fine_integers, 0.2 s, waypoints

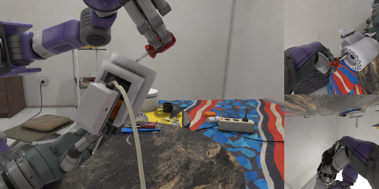R 702 108 240, 55 46 69, -41 88 -26, 75, tips 23 4 124, 21 95 125, 4 94 125, -13 93 122. L 763 173 391, 35 49 -80, -62 76 20, 19, tips 15 -29 124, 23 -64 125, 6 -63 125, -10 -43 55. Camera 960 -124 375, -60 77 -23, 79 62 2
70184,10820,24046,-4098,6941,3095,7538,2344,437,12433,2081,9521,12547,393,9431,12503,-1270,9300,12166,76344,17257,39096,-7854,24475,5177,1918,1534,-2939,12420,2327,-6386,12533,603,-6328,12491,-1012,-4306,5526

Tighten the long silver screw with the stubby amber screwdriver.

70172,10878,24280,-4084,6912,3098,6064,1969,6344,10633,2061,5671,12244,386,7444,12296,-1175,8305,12169,75695,17311,39506,-8689,23183,5936,415,1771,-4439,11953,2236,-5450,12233,595,-5834,12273,-1010,-4309,5520
